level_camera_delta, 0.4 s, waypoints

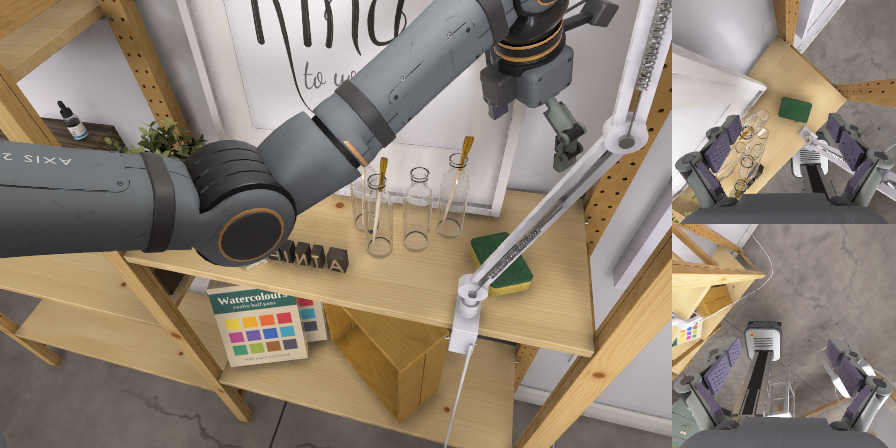R 362 374 54, 0 100 0, 48 0 -88, 106. L 207 377 449, 27 95 14, 43 2 -90, 106. Camera 612, -7 75 65, 100 10 0

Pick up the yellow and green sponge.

R499500500500500500500 L535594485502528489500
